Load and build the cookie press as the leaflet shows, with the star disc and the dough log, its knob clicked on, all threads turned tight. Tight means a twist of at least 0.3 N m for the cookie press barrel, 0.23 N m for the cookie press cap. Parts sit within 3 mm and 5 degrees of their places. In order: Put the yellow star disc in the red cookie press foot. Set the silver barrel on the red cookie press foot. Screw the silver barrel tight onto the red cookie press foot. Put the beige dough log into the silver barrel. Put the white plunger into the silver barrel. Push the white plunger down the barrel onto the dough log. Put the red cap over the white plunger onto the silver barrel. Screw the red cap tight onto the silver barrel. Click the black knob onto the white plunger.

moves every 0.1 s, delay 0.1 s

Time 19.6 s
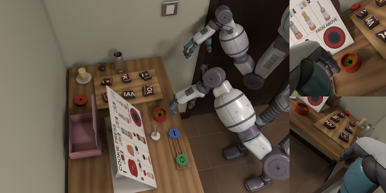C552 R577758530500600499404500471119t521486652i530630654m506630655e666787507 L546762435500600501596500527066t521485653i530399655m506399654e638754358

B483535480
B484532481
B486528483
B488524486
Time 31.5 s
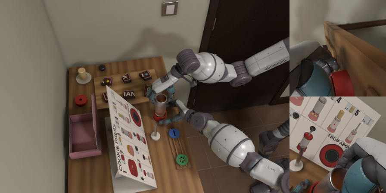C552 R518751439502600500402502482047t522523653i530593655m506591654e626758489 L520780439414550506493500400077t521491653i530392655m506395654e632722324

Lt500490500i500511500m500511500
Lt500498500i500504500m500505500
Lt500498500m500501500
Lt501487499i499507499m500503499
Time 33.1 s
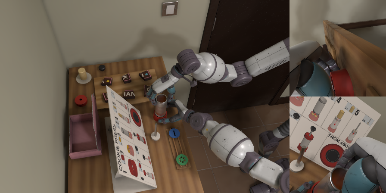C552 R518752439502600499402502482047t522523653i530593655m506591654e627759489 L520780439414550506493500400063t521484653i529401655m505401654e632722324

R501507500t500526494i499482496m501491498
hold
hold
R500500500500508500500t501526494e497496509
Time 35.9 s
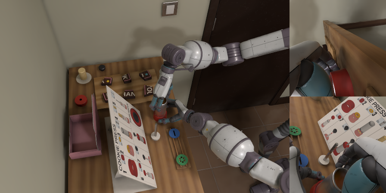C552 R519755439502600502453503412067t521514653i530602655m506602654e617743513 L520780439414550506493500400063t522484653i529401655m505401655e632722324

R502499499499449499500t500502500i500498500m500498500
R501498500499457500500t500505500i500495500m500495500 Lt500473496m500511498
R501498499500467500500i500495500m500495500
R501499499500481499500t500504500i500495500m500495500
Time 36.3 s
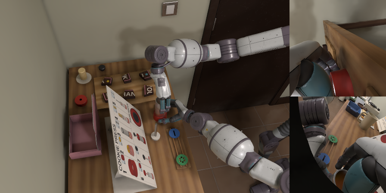C552 R520755439500600502525502403061t521517653i530599655m506599655e605729505 L520780439414550506493500400063t522485653i529401655m505401655e632722324

Rt500499500i500495500m500495500
Ri500495500m500495500
Ri500495500m500495500
Ri500495500m500495500
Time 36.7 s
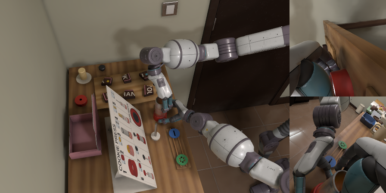C552 R520755439501600502535501406056t522516653i530593655m506593655e603728503 L520780439414550506493500400063t521485653i529401655m505401655e632722324

R500500500500499500500i500495500m500495500
Ri500495500m500495500
R500500500500503500500i500495500m499500500
R499500500500515500500i500495500m500501500
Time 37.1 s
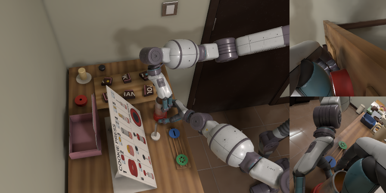C552 R520755439501600502536501407051t522516653i530587655m506589655e603728503 L520780439414550506493500400063t521485653i529401655m505401655e632722324

R499500500500529500500i500494500
R499500501500542500500t500510499i500496499m500496499
R498500500500551501500t501520498i500491497m500492498
R497501500499556501500t502528495i500487495m500489497
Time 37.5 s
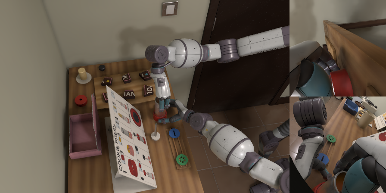C552 R520755438502600502500502400048t521517653i530582655m506589655e609735508 L520780439414550506493500400063t520484653i529401655m505401655e632721324

R497501501499557501500i499486496e530532509
R498501502499557501500t502526495i499485496m501486496
R498501502500557501500
R498501503500557500500t501525495 Lt506474496i500516498m501513497
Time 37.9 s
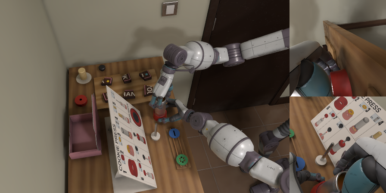C552 R519755438503600499422502437043t522521653i530581654m505589655e622749512 L520780440414550506493500400062t517484653i530402655m505400655e632721324

R498501503500557500500
R499502503501557500500
R500502503502554500500
R500502503502545499500 Lt508474497
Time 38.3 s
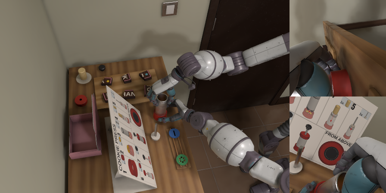C552 R518754439501600496401502511043t522521653i530580654m506589655e624755498 L520780440413550506493499400062t517483653i531401655m506400655e632721324

R500502502502533499500t500517498i499491498m500491498
R500502502502518499500t500504500i500498500m500498500
R501502501502507499500t500499500i500501500m500501500 Lt509474496
hold
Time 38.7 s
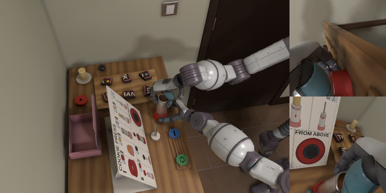C552 R518754439500600496412501548044t523520653i530581654m506589655e622755489 L521780440413549506493499400062t518484653i531401655m506400655e632721324

R500503501501496499500t499500500i500501500m500501500
R500502501501486499500t499500500
R500502501501474499500t499497500i500503500m500504500
R501501500501461500500t498494499i499510499m500509499
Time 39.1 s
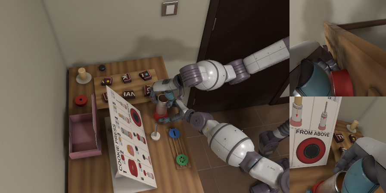C552 R518755439500600497409501542048t524518654i531584655m506591655e623755491 L520780439413549506493499400062t520484653i530401655m506400655e632721324

R501501499500451500500t497491499i499519499m500510499
R501500499500447500500i498519499
R501499498500447500500t499498500
R502500498499447499500t500502500i500501500m500501500
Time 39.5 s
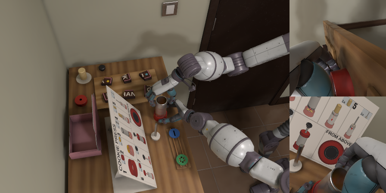C552 R518755439502600500404502473073t521509653i529604654m506601654e623752508 L520780439414550506493500400062t524484653i530401655m506401655e632721324

R502501498499447499500t500504501i501496501
R502501499499447499500t500504500
R502500499499447499500t500503500 Lt502473496m500511497
R501500499499447499500
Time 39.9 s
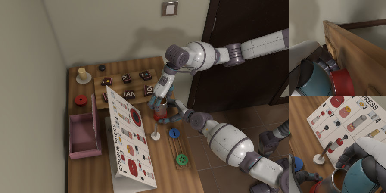C552 R519755439502600502439503421069t521513653i530603655m506601654e619745514 L520780439414550506493500400062t523484653i530401655m506401655e632721324

R501500500499447499500
R502500500500447499500
R501499500500449499500t500502500i500498500m500498500
R501499500500457499500t500505500i500495500m500495500
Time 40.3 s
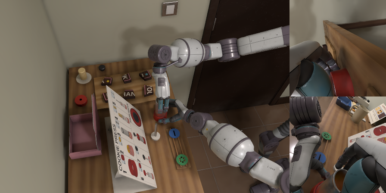C552 R520755439501600502508502400067t521514653i530602655m506601654e608733509 L520780439414550506493500400062t523484653i530401655m505401655e632721324

R501500500500469499500
R501500500500484500500t500500501i500495500m500495500 Lt501473496
R500499500500494500500t500499500i500495500m500495500e495492498
Ri500495500m500495500
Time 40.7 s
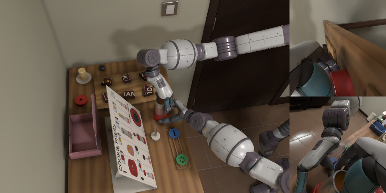C552 R520755439500600502550502414059t522516653i530596655m506596654e601723502 L520780439414550506493500400062t523484653i530401655m505401655e632721324

Ri500495500m500495500
Ri500495500m500495500
Ri500495500m500495500
R500500499500505500500i500495500m500495500
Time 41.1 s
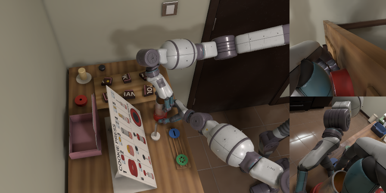C552 R520755439500600502551502414054t522515653i530590655m506590654e600722502 L520780439414550506493500400062t522484653i530401655m505401655e632721324

R500501499500515500500i500495500m500499500
R499501500500529500500i500495500m500501500
R498500501499541500500i500494500
R498500501499549500500t500511500i500495499m500495499 Lt500473496
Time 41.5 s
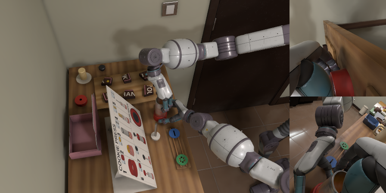C552 R520755438501600503532502405051t522515653i530585655m506588655e603726505 L520780439414550506493500400062t522484653i530401655m505401655e632721324

R498500501499552500500t501521498i499489497m500492498
R498500500499553501500t502528496i499485495m500489497
R498500501499552501500
R498500501499552501500t501528495i499483495m501487497
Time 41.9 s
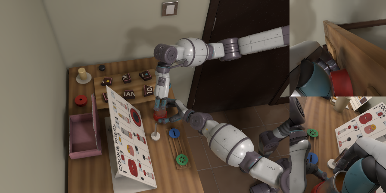C552 R519755438503600502463503407046t522519653i530583655m505588655e614739515 L520780439414550506493500400062t520484653i530401655m505401655e632721324

R497500502500552501500
R498501502500553501500 Lt505474496m501513497
R498501503500553500500
R499502503501553500500
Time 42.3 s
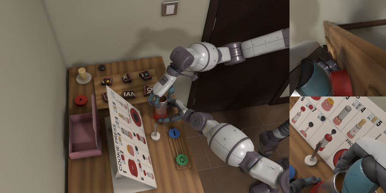C552 R518755439503600498410502456045t522519653i530582654m505588655e622747515 L520780440414550506493500400062t518484653i530401655m505400655e632721324

R499502503501553499500
R500502503501548499500
R500502502502540499500 Lt507474497
R501502501502528499500t500516498i500491498m500493498
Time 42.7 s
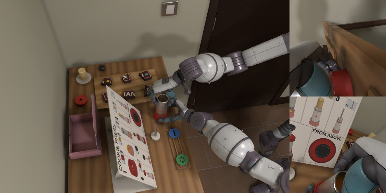C552 R518755439501600496403502526045t522519653i530582654m505587655e622752501 L521780440413550506493500400062t519484653i530401655m506400655e632721324

R501502501502514499500t500501500i500499500m500499500
Rt500499500i500501500m500501500
hold
R500502501501495499500t499500500i499501500m500501500
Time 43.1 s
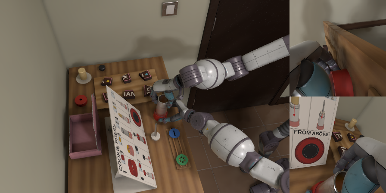C552 R518755440500600497413502549048t523517654i530584655m505588655e620752494 L521780440413550506493500400062t520484653i530401655m506401654e632721324

R500501500501484500500t499499500m500501500
R500501500501471500500t499496500i499503500m500504500
R501501500500458500500t499494499i500511499m500510499
R501500499500451500500t499492499i500518498m500512499
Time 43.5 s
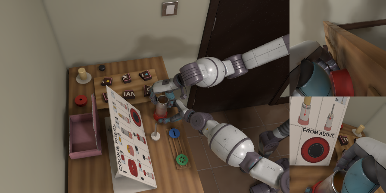C552 R518755439501600499405501530053t522515654i530587655m505590655e621752499 L520780439413550506493500400062t522484653i530401655m506401654e632721324

R501500498500448500500t499497500i500517499
R501500497499447500500t500501500i500509500
R501500498499447499500t500503500i500499501m500501500
R501500499499447499500t500504500
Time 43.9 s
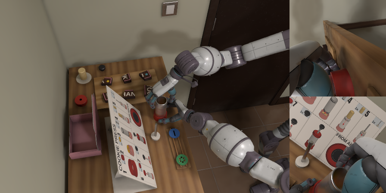C552 R518756439502600500408502461074t521510653i530606654m505602654e622748514 L520780439414550506493500400062t523485654i530401655m505402655e632721324

R501500499499447500500i500496500 Lt502472496m500511497
R502500499499447499500t500503500
R502500500499447499500i500499500
R501499500499447499500t500501500
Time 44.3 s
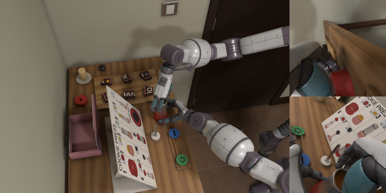C552 R519756438502600502458503409068t522513653i530602654m505602654e615739517 L520780439414550506493500400062t523485654i530401655m505402654e632721324

R501500500500447499500
R501499500500451499500t500503500i500497500m500497500
R501500500500460499500t500505500i500495500m500495500
R501499500500472499500i500495500 Lt501473496
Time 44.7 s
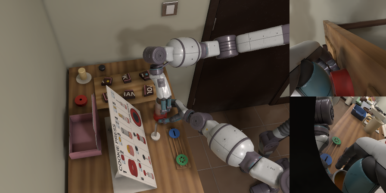C552 R520755439501600502528502404066t522515653i530601655m505602654e604727508 L520780439414550506493500400062t523484654i530401655m505402654e632721324

R501499501500486500500t499500500i500495500m500495500
R500499500i500495500m500495500
Ri500495500m500495500
Ri500495500m500495500
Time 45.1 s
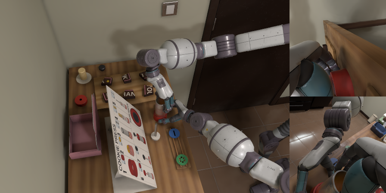C552 R520755439500600502551501414059t522515653i530594655m505595654e600722503 L520780439414550506493500400062t522485653i530401655m505402654e632721324

Ri500495500m500495500
Ri500495500m500495500
Ri500495500m500495500
R500500500500505500500i500495500m500495500
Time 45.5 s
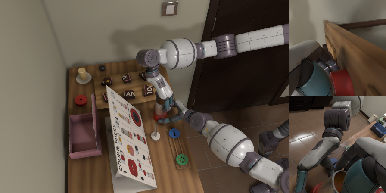C552 R520755439500600502551501414053t522515653i530588655m505589654e600722503 L520780439414550506493500400062t522485653i530401655m505402654e632721324

R499500500500515500500i500495500m501500500
R499501500500529500500t500503500i500499500m500499500 Lt500473496m501511497
R499501500500541500500t501512500i500495499m500496499
R499501501499549500500t502522498i500489497m500492498
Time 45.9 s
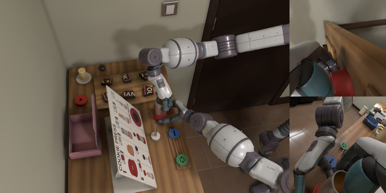C552 R520755438501600502533502405051t521514653i530585655m506588655e603725507 L520780439414550506493500400062t522485653i530401655m505402654e632721324

R498500501499552500500t503528495i500484495m501489496
R498500501499553500500i499484495
R498500500499553501500t502528495i499482495m501486496e526528513
R498500501500553501500
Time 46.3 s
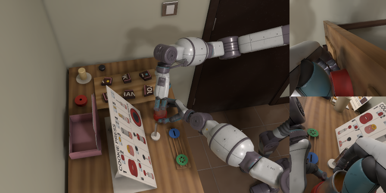C552 R519755438503600501463503407046t522518653i531583654m506587655e614737517 L520780439414550506493500400062t520484653i530401655m505401654e632721324

R498500501500552501500
R498500502500552501500
R499501503500553500500
R499501503501553500500
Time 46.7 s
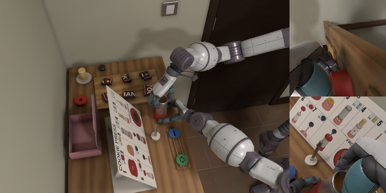C552 R518755439503600498411502455046t521518653i530583654m506587655e621746517 L520780440414550506493500400062t519484653i530401655m505401654e632721324

R499501503501553500500 Lt505473496m501513497
R500501502501549499500
R501501502501540499500
R501501501502528499500t501516498i499491498m500493498
